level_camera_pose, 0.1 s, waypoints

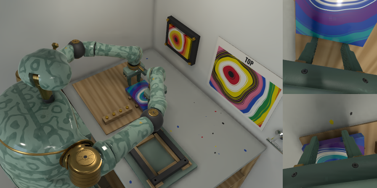R 70 1070 910, 0 100 -1, -83 -1 -55, 48. L -42 1069 1076, -1 100 2, -83 0 -55, 48. Base. Camera 1118, 0 74 68, 100 0 0
R517767477500600499417499445048 L490767519499600502417500445048 B500500500

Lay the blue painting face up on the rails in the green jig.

R517766478498600499417498444048 L490766518499600500415500447048 B500501500
